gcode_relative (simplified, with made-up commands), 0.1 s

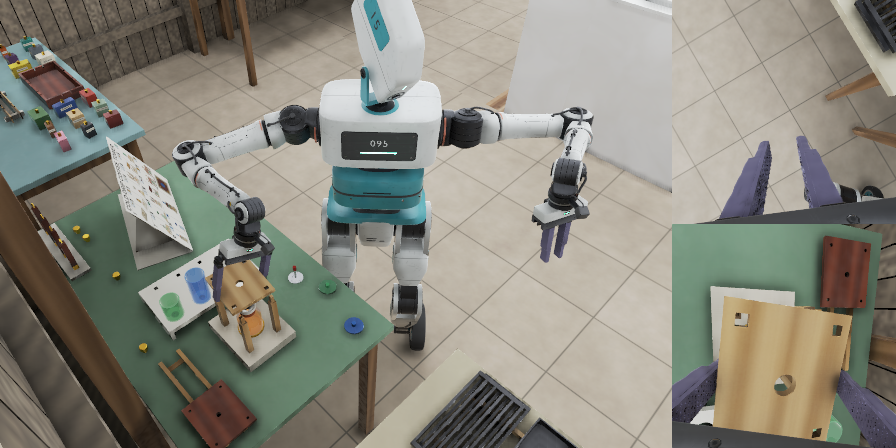R 434 -372 931, 24 -21 -95, 61 -73 32, 127. L 333 471 1008, 16 8 -98, 42 -91 0, 32. Base. Camera 1319 -7 2112, -70 -7 -72, -7 100 -3

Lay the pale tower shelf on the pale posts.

T1 G91 G1 X1.5 Y0.8 Z-4.4 A-0.6 B0.4 C1.6 S121.2
